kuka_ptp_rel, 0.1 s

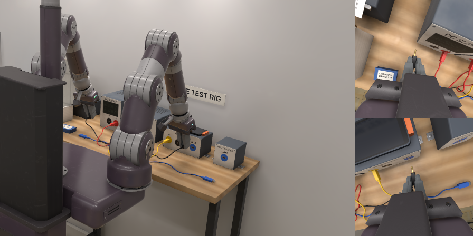R joints -13 20 14 109 -21 18 39, 493 -118 74, 35 -4 -93, -13 -99 -1, 11. L joints 25 28 2 114 30 14 -43, 489 362 76, 41 6 -91, 17 -98 1, 11. Torso joints 645. Base. Camera -783 -817 657, 82 48 -31, 53 -84 9

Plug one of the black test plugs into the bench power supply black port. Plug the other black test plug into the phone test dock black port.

R: PTP_REL {A1 0.05, A2 0.29, A3 -0.37, A4 0.08, A5 2.03, A6 -0.55, A7 -3.41}
R: GRIP(0.0)
L: PTP_REL {A1 0.29, A2 -0.19, A3 0.86, A4 -0.68, A5 2.68, A6 0.17, A7 -5.24}
L: GRIP(0.0)
